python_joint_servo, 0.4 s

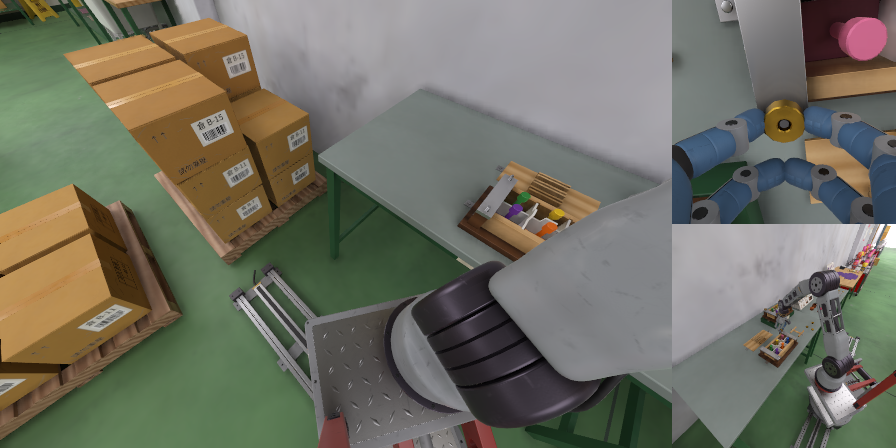R joints 77 28 109 3 37 -108, 422 -535 98, 6 -10 -99, 88 47 0, 21, tips 18 -18 146, 18 19 146, -18 6 142, -18 -6 142. Torso joints 381. Base. Camera 292 175 519, 54 -12 -83, -21 -98 0
arm.servo_j([1.349, 0.493, 1.897, 0.058, 0.638, -1.881])
arm.gripper.move(0.021)
arm.move_thumb(0.018, -0.018, 0.146)
arm.move_index(0.018, 0.019, 0.146)
arm.move_middle(-0.018, 0.006, 0.142)
arm.move_ring(-0.018, -0.006, 0.142)
torso.move(0.381)
base.move(0.000, 0.000, 0.000)

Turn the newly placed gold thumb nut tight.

arm.servo_j([1.328, 0.496, 1.892, -0.108, 0.654, -0.882])
arm.gripper.move(0.006)
arm.move_thumb(0.019, -0.002, 0.140)
arm.move_index(0.018, -0.004, 0.137)
arm.move_middle(-0.018, -0.003, 0.138)
arm.move_ring(-0.018, 0.004, 0.138)
